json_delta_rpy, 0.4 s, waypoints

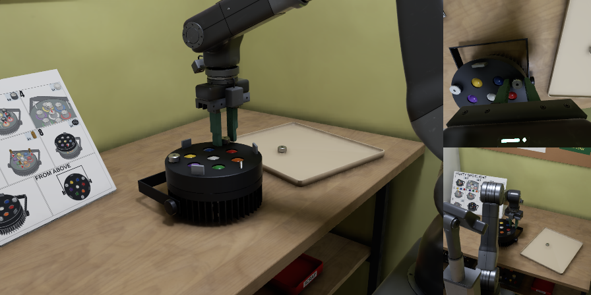R 540 31 119, 0 0 -100, -11 -99 0, 31. Base. Camera -49 677 414, 64 -69 -34, -74 -67 -4

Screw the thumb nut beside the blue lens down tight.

{"arm": {"position": {"x": 0.0, "y": -0.3, "z": -0.4}, "rotation": {"roll": -0.2, "pitch": 0.2, "yaw": 51.0}}, "base": {"forward": 0.0, "left": 0.2, "turn_left": 0.0}}
